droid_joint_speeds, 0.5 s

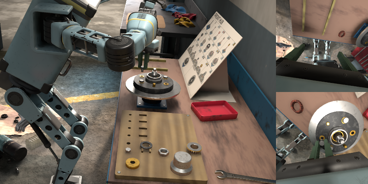R joints 117 45 -78 123 -85 100 -163, 417 -179 139, 0 0 -100, 87 -49 0, 16. L joints 133 56 -88 110 -57 95 -121, 419 226 209, -24 -27 -93, 5 -96 27, 110. Torso joints 381. Base. Camera 346 -1474 654, 4 89 -45, 100 -1 7

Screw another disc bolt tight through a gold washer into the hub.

[-0.08, 0.02, -0.04, 0.03, -0.09, -0.05, 0.00, 1.00, 0.00, 0.00, 0.00, 0.00, 0.00, 0.00, 0.00, 0.00, 0.000, 0.000, 0.000, 0.000]
